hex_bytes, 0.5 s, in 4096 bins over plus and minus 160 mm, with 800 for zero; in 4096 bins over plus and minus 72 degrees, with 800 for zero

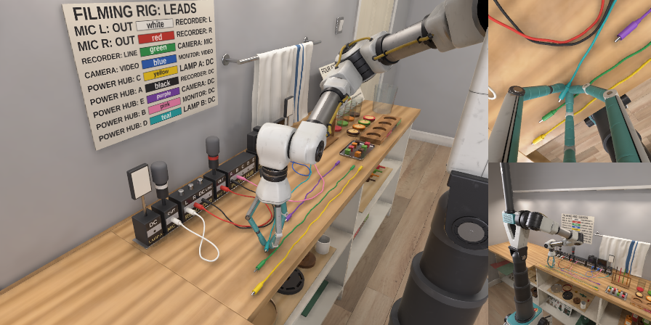R 68 586 666, -1 100 -1, 96 1 -27, 4, tips 0 -16 198, 4 2 199, -4 2 199. Base. Camera 600, 0 46 89, 100 0 0

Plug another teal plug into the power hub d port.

7F880666A800800800EBD80080080080080080080C7F8804800800800
